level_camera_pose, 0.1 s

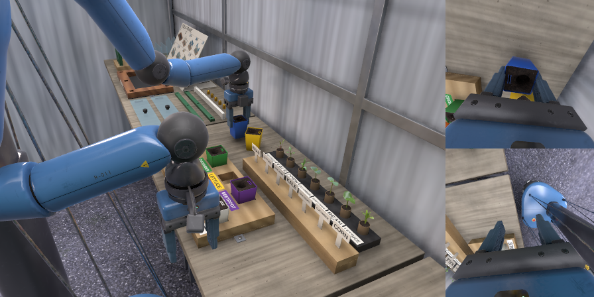R -60 455 431, 0 100 0, -92 0 -40, 67. L 51 532 1110, 0 100 0, 92 0 39, 56. Base. Camera 1457, -1 50 86, 100 1 0
R485614358500600500408500460067 L513633528500600500592500539056 B500500500

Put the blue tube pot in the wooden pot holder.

L512632527500600500591500542053
